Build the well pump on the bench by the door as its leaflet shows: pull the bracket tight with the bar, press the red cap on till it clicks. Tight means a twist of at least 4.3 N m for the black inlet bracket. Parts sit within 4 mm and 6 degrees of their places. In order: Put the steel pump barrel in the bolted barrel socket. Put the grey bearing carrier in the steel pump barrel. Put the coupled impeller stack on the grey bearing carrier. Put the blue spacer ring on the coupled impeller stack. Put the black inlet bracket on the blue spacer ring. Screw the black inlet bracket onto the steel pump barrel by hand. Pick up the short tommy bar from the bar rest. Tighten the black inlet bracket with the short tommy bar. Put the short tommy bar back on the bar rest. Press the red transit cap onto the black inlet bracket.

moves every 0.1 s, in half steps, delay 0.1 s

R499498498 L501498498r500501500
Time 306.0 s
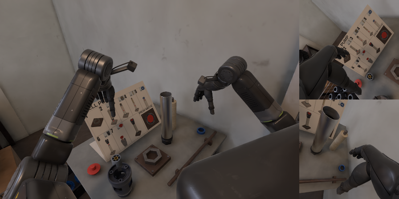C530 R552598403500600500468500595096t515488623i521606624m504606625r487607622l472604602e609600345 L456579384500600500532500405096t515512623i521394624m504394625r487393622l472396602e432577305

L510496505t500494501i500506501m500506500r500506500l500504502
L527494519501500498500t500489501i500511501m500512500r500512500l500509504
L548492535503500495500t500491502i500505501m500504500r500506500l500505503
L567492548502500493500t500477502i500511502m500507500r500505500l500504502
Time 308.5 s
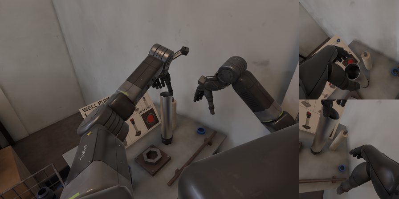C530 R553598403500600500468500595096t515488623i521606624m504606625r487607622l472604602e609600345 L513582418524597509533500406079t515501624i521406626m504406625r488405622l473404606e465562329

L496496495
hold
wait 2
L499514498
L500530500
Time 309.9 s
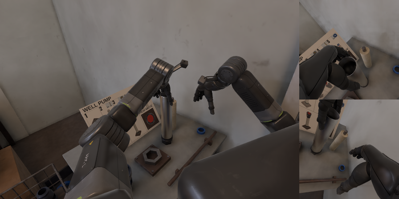C530 R553598403500600500468500595096t515488623i521606624m504606625r487607622l472604602e609600345 L513595418524597509533500406079t515501624i521406626m504406625r488405622l473404606e465569327

hold
Lt500495500i500505500m500506500r500506500l500513503
Lt500489500i500511500m500511500r500511500l500518503
Lt500489500i500511500m500512500r500512500l500517502
Lt500489500i500511500m500512500r500512500l500511500
Lt500490500i500511500m500512500r500512500l500504500
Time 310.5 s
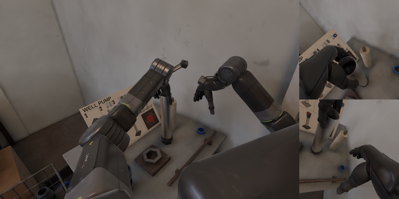C530 R553598403500600500468500595096t515488623i521606624m504606625r487607622l472604602e609600345 L513595418524597509533500406061t515492625i521416626m504416625r488415622l473421610e465569327

Lt500490500i500512500m500499500r500512500l500503500
Lt500494499i500503499m500502499r500504500l500498500
Lt501476496i499510498m500506498
Lt503461489i499519495m500513497
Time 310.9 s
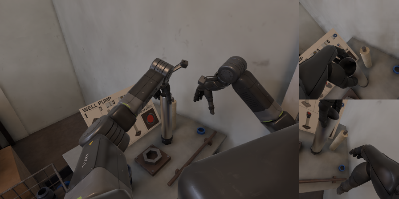C530 R553598403500600500468500595096t515488623i521606624m504606625r487607622l472604602e609600345 L513595418524597509533500406051t515487625i521422626m504420626r488428622l473426610e465569327

Lt504457486i499523495m500514497
L499486496t504456485i499527493m501518496r500501500l500501500
L499464496500502500500r500507498l500504500
L494436487502506499500
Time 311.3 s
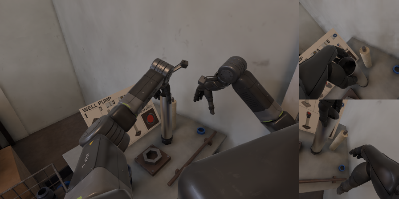C530 R553598403500600500468500595096t515488623i521606624m504606625r487607622l472604602e609600345 L513595418524597508533500406048t515484624i521422625m503420625r487426622l473424609e465569327

L489416470506516500500i499527493m501518495
L476416449511524501500e438484483
L467430433513532502500
L455452420513536502500
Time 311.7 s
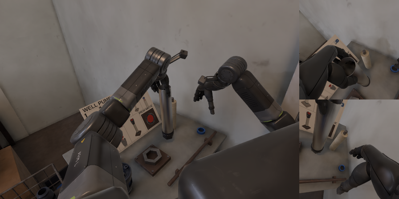C530 R553598403500600500468500595096t515488623i521606624m504606625r487607622l472604602e609600345 L511582413525596510524503403048t516484625i521422625m504421626r487429621l473428609e459566326

L447470409515538502500
L441482403513536500500
L439492397511532501500
L440502401508524500500
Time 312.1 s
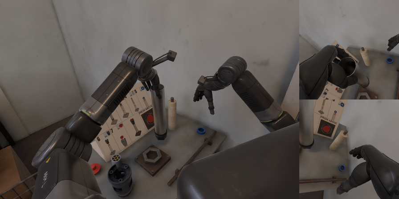C530 R552598403500600500468500595096t515488623i521606624m504606625r487607622l472604602e609600345 L501575397526596513501513401048t516484625i521422625m503421626r487429621l473428609e441570315

L447514408506516498500
L459524429502508499500t502456484r501503500
L476534457500504500500e468518451
L490530482e485512471
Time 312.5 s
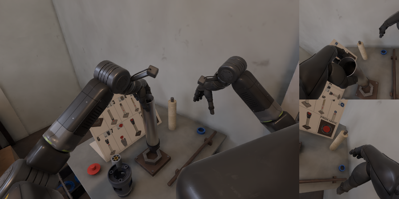C530 R552598403500600500468500595096t515488623i521606624m504606625r487607622l472604602e609600345 L491578380528595514489517402048t516484625i521422625m503421626r487429621l473428609e427576300

R502498499 L498518494e494508487
Le499502496
L501496498
hold
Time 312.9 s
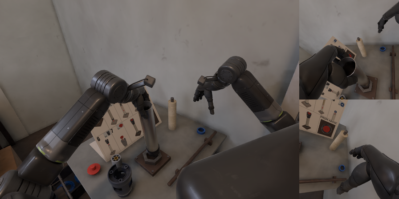C530 R552598403500600500468500595096t515488623i521606624m504606625r487607622l472604602e609600345 L490583378528595513488517402048t516484624i521422625m503421626r487429621l473428609e425578296

hold
hold
L501496498502500499500
L504496499
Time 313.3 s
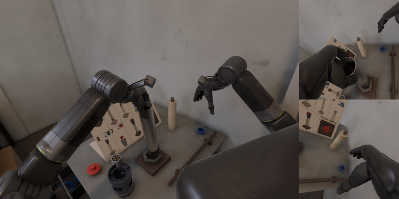C530 R552598403500600500468500595096t515488623i521606624m504606625r487607622l472604602e609600345 L490583377528595513488517402048t516484624i521422625m503421626r487429621l473428609e425578296

hold
L501494498
hold
hold
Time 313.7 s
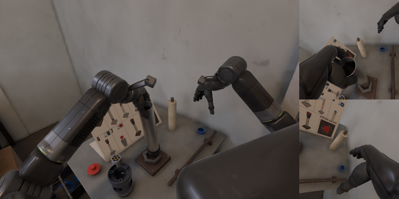C530 R552598403500600500468500595096t515488623i521606624m504606625r487607622l472604602e609600345 L490583378528595513488517402048t516484624i521422625m503421626r487429621l473428609e425578296

L499498498503502503500t501456484m501518495r501504500
L499502498504502505500
L500506494504502505500
L498508488
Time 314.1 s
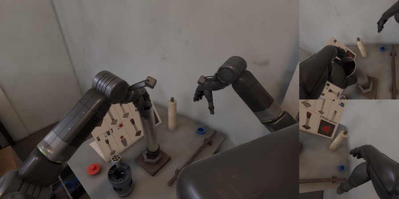C530 R552598403500600500468500595096t515488623i521606624m504606625r487607622l472604602e609600345 L490583378526595514487518402048t515484624i521422625m503421626r487429622l473428609e425578296

L497504482r501506499
L498500480501500502500
hold
L500498494498500501500
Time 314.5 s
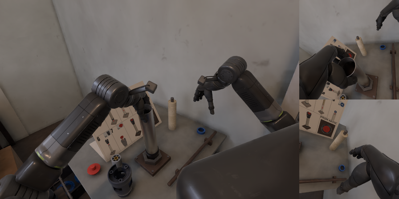C530 R552598403500600500468500595096t515488623i521606624m504606625r487607622l472604602e609600345 L489585375525596514486518403048t515484624i521422625m503421626r487429622l473428609e424579294

L502500506494500500500
L502500514492500500500
L504500520492500502500
L503500518494502502500
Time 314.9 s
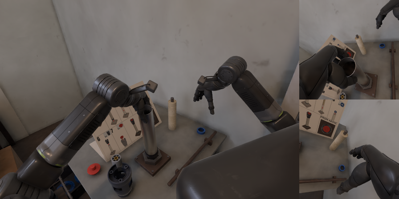C530 R552598403500600500468500595096t515488623i521606624m504606625r487607622l472604602e609600345 L489586376524596511486515402048t515484624i521422625m503421626r487429622l473428609e425578296

L503498510
L501496502498500499500
hold
hold
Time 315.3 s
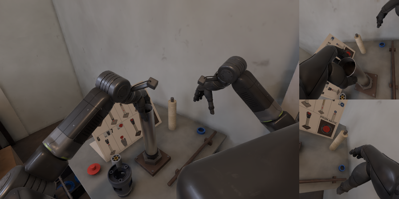C530 R552598403500600500468500595096t515488623i521606624m504606625r487607622l472604602e609600345 L490587379524597508486511402048t514484624i521422625m503421626r487429622l473428609e427577298

L501496510496500501500
L505500522492500502500
L505502530490500501500
L505506530490500501500
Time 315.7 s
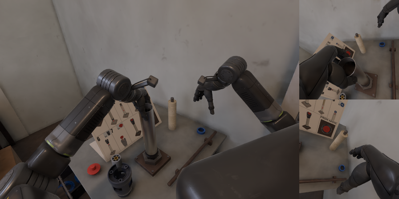C530 R552598403500600500468500595096t515488623i521606624m504606625r487607622l472604602e609600345 L490587381523597506486509401048t515484624i521422625m503421626r487429622l473428609e428577301

L504506528490500501500
L505508522490500503500
L502502512
hold
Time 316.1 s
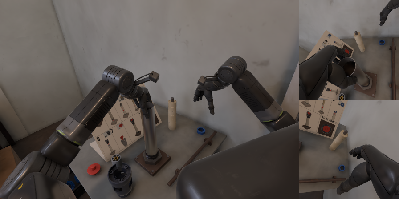C530 R552598403500600500468500595096t515488623i521606624m504606625r487607622l472604602e609600345 L491589386522597498486501401048t514484624i521422625m503421626r487429622l473428609e432575306

L499496498
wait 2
Lt500476495i500514498m501510498r501503499
Lt500501500i500501500m500501500r500501500
Li500499500m500499500r500499500l500499500
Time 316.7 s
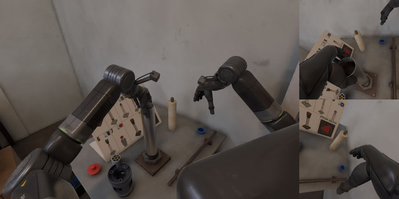C530 R553598403500600500468500595096t515488623i521606624m504606625r487607622l472604602e609600345 L491590387522598497486500401049t515485624i521422626m504420626r487429622l473428609e433575307

Lt500501500i499498500m500498500r500498500l500498500
Lt500500499i500498500m500497500r500497500l500497500
Lt500501500i500497500m500497500r500497500l500496500
Lt500509500i500492500m500493500r500488500l500487500
L499494498t500510500i500487500m500490500r500485500l501487500
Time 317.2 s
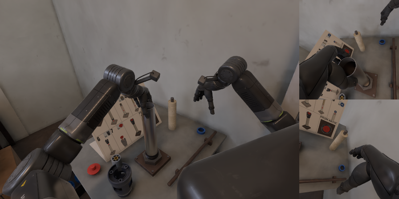C530 R553598403500600500468500595096t515488623i521606624m504606625r487607622l472604602e609600345 L491589387522598498486501401059t515490624i521417626m504415626r487423622l472421610e433575307

L499470498t500506500i500492500m500494500
L496444499500502500500t500501500i500499500m500499500
L471432513503510503500i500504499m500503499l499498499
L439440525504518507500i500503500l499498499
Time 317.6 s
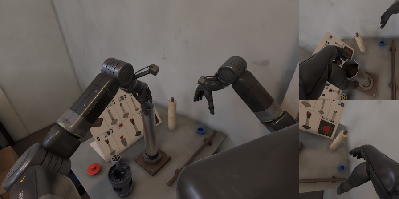C530 R552598403500600500468500595096t515488623i521606624m504606625r487607622l472604602e609600345 L490583387522598497485501401071t515496624i521410626m503410626r487412622l473412609e433572308

L411472529503524510500t500499500i500501500
L400510522502524508500
L404550506504518505500
L416576492504512505500
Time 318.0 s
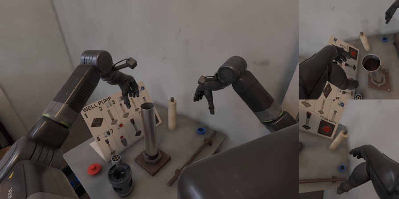C530 R552598403500600500468500595096t515488623i521606624m504606625r487607622l472604602e609600345 L471581393516599497469502405068t515495624i521412626m504412625r487411622l473413610e429567306

L428592484504512505500
L436598482502514506500
L447602483502516506500
L455606484502518508500e492534467
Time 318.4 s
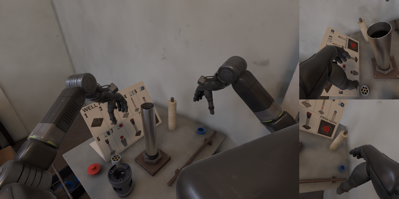C530 R552598403500600500468500595096t515488623i521606624m504606625r487607622l472604602e609600345 L459598390512599497461502408068t515495624i521412626m504412625r487411622l473413610e426574299

L466610485505522509500e498534471
L471612486505524509500
L474612485505524509500
L474612485505524509500
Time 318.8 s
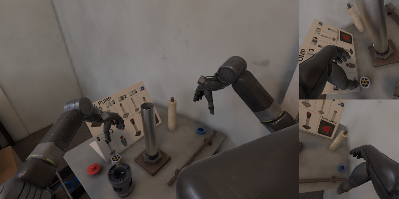C530 R552598403500600500468500595096t515488623i521606624m504606625r487607622l472604602e609600345 L452620388506600498448502415068t515495624i521412626m504412625r487411622l473413610e425581294

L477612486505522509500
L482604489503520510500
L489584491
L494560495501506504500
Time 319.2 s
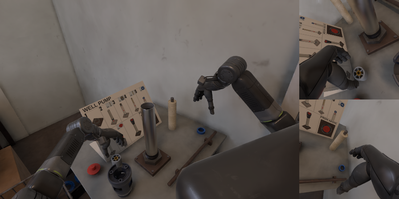C530 R552598403500600500468500595096t515488623i521606624m504606625r487607622l472604602e609600345 L447644386500600500435500424068t515495624i521412626m504412625r487411622l473413610e430589292

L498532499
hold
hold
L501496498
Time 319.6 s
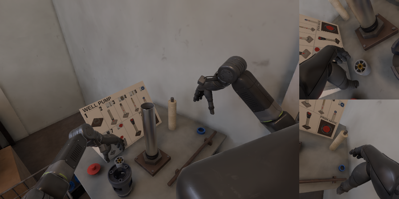C530 R552598403500600500468500595096t515488623i521606624m504606625r487607622l472604602e609600345 L447649386500600500435500424068t515495624i521412626m504412625r487411622l473413610e431590293

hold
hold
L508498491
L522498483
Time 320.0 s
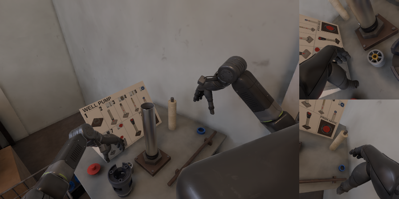C530 R552598403500600500468500595096t515488623i521606624m504606625r487607622l472604602e609600345 L447648386500600500435500424068t515495624i521412626m504412625r487411622l473413610e431590293

L535498470
L545498463
L545498463e486506467
L539498469
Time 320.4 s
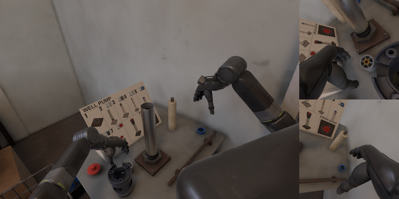C530 R552598403500600500468500595096t515488623i521606624m504606625r487607622l472604602e609600345 L454648380499600500435500424068t515495624i521412626m504412625r487411622l473413610e429592288

L523498480
hold
hold
hold
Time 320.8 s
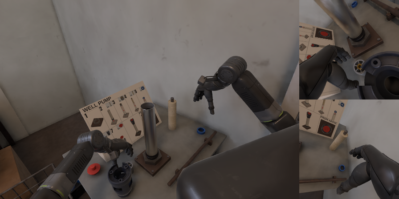C530 R552598403500600500468500595096t515488623i521606624m504606625r487607622l472604602e609600345 L458649377500600500435500424068t515495624i521412626m504412625r487411622l473413610e428593284

L505488496499508498500t500498500i500502500m500502500r501502500l499498499
L509478495497518497500t501492500i500503500
L512470492499528498500t500498500i500501500
L515468489500534500500i500501500l500497499
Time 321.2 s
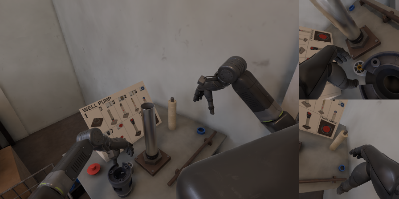C530 R552598403500600500468500595096t515488623i521606624m504606625r487607622l472604602e609600345 L459646376501600499429500429062t515491624i521414626m504414625r488413622l473415610e428592285

L518478484502530501500l500497499
L518492482502522501500
L510520484
L504536493
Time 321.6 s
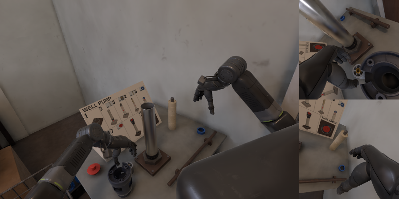C530 R552598403500600500468500595096t515488623i521606624m504606625r487607622l472604602e609600345 L462643374500600501418500443063t515492624i521414626m504414625r488413622l474414610e427591287

L501532498
hold
hold
hold
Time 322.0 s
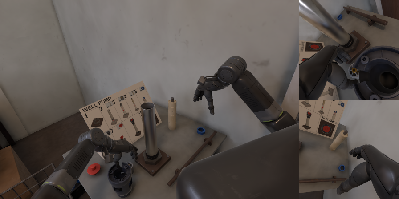C530 R552598403500600500468500595096t515488623i521606624m504606625r487607622l472604602e609600345 L462649373500600500417500444063t515492624i521414626m504414625r488413622l474414610e429593286

L501516498
L501534498
L501544498
L500536500
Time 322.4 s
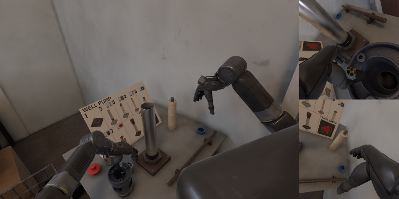C530 R552598403500600500468500595096t515488623i521606624m504606625r487607622l472604602e609600345 L462653373500600500417500444063t515492624i521414626m504414625r488413622l474414610e430594286

L502522499
hold
hold
hold
Lt500494500i500505500m500505500r500505500l499500499
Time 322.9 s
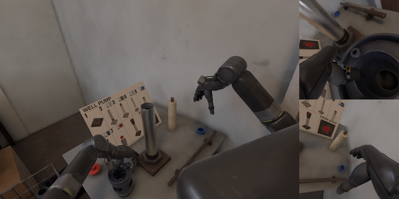C530 R552598403500600500468500595096t515488623i521606624m504606625r487607622l472604602e609600345 L462657373500600500417500444063t515492624i521414626m504414625r488413622l474414610e432596287

Lt500489500i500511500m500511500r500511500l499506499
Lt500488500i500512500m500512500r500512500l499506499
Lt500489500i500512500m500512500r500512500
Lt500490500i500512500m500512500r500512500l499506499
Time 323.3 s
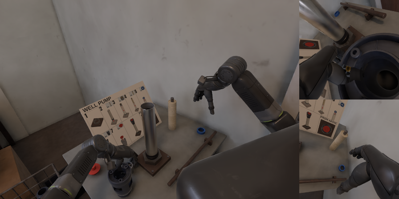C530 R552598403500600500468500595096t515488623i521606624m504606625r487607622l472604602e609600345 L462657373500600500417500444043t515482625i521425626m504425625r488424622l473421610e432596287

Lt501493499i500504499m501501499r500504500l500507500
Lt502474494i499511497m501503498
Lt504458485i499518494m501507496
L501486498t504457483i499523493m500511496
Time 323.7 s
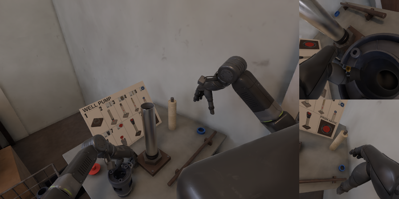C530 R552598403500600500468500595096t515488623i521606624m504606625r487607622l472604602e609600345 L462657373500600500417500444040t515480625i521426626m504425625r488431622l473428609e432596287

L501464498t504464487m500515496r500501500l500501500
L502432499t503472491i499523494m500515496r500504500l500503500
L502402501
L504384501t504468489e468458506
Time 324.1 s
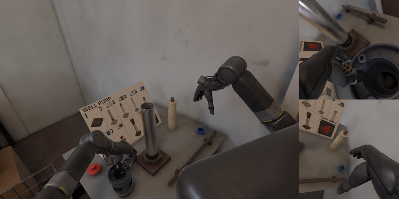C530 R552598403500600500468500595096t515488623i521606624m504606625r487607622l472604602e609600345 L462649373500600500417500444038t515479624i521426626m503425625r488433622l473430610e430594286

L507376502500498500500t505463486i499524493m501514496
L509376501t505459484i499526493m501515496
L509374503498498501500t505458482i499527491m501516495
L507374502498496501500t504461485i499526493m501515496
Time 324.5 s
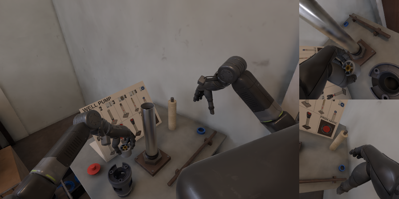C530 R552598403500600500468500595096t515488623i521606624m504606625r487607622l472604602e609600345 L464622374500600500418500443038t515478624i521426626m503425626r488434622l473431610e423583288

L509376501t504465488i499524494m501514496
L509374501499496498500t503471491i499521495m501513497
L509374501m501513496
L509374503500498500500t503468489i499522494m501514496
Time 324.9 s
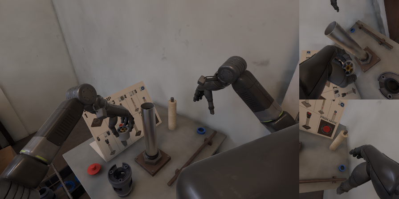C530 R552598403500600500468500595096t515488623i521606624m504606625r487607622l472604602e609600345 L465597374500600500420500440038t515479624i522426626m504425626r488434622l473431610e422574293

L511376503500498500500t504464487i499524493m501515495e498438536
L524382509500494500500t503470490i499521494m500513496
L543388518500492500500
L568404530500488500500
